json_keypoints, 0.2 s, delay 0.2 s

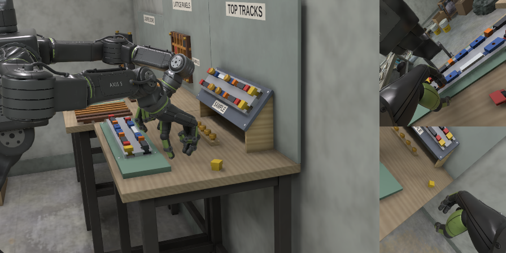R 403 -317 112, 0 0 -100, 96 30 0, 31, tips 15 24 124, 24 70 125, 6 70 125, -10 40 66, -22 39 59. L 419 70 73, -3 0 -100, 100 -7 -3, 32, tips 15 -23 124, 23 -70 125, 6 -70 125, -10 -40 66, -21 -40 59. Base. Camera 102 -1449 516, 27 92 -28, 95 -30 -6
{"right": {"points": [402.8, -318.0, 232.1, 378.4, -324.9, 112.1, 426.8, -309.9, 112.1], "thumb": [15.1, 24.0, 124.0], "index": [24.2, 69.8, 125.0], "middle": [6.4, 69.5, 125.4], "ring": [-10.1, 39.9, 66.0], "little": [-21.6, 38.7, 59.3]}, "left": {"points": [422.0, 69.7, 193.4, 444.7, 68.1, 72.7, 392.7, 71.9, 74.2], "thumb": [14.6, -23.0, 124.4], "index": [23.4, -69.9, 125.2], "middle": [6.2, -70.4, 125.4], "ring": [-9.8, -40.2, 65.8], "little": [-21.0, -39.5, 59.0]}, "base": [0.0, 0.0, 0.000]}

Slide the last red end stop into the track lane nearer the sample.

{"right": {"points": [402.7, -318.5, 231.9, 378.4, -325.3, 111.9, 426.6, -310.3, 111.9], "thumb": [15.0, 24.2, 123.9], "index": [24.2, 69.7, 125.0], "middle": [6.3, 69.9, 125.3], "ring": [-10.3, 40.2, 65.4], "little": [-21.3, 38.6, 59.2]}, "left": {"points": [477.7, 146.4, 186.6, 500.5, 144.3, 65.9, 448.7, 149.7, 67.3], "thumb": [14.8, -22.9, 124.4], "index": [23.3, -70.0, 125.1], "ring": [-9.7, -40.5, 65.2], "little": [-20.7, -39.5, 59.1]}}
